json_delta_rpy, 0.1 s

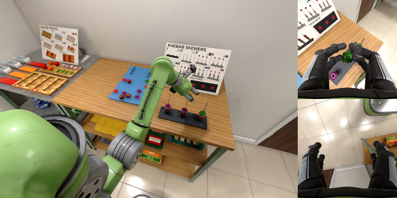R 369 -438 759, 0 0 -100, 0 100 0, 126, tips 18 -74 147, 18 74 147, -18 74 147, -18 -74 147. L 605 74 1063, 56 -43 -71, -62 -79 -1, 5, tips 18 10 145, 18 -10 144, -18 -21 146, -18 21 146. Base. Head 29 46. Camera 103 38 1492, 61 33 -72, 48 -88 0

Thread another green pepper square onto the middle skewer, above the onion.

{"left": {"position": {"x": 0.2, "y": 0.1, "z": -3.3}}}
